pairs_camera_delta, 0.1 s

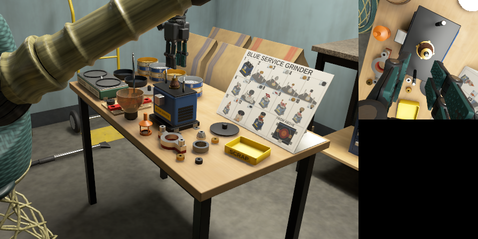R -12 -215 1324, -3 91 40, 75 -25 61, 36. Base. Camera 611, 2 -91 -41

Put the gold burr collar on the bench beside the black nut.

position x=-5 y=+11 z=+25 rotation rx=+0.5 ry=+5.1 rz=+2.0 | base forward=+0 left=+0 turn_left=+0.0
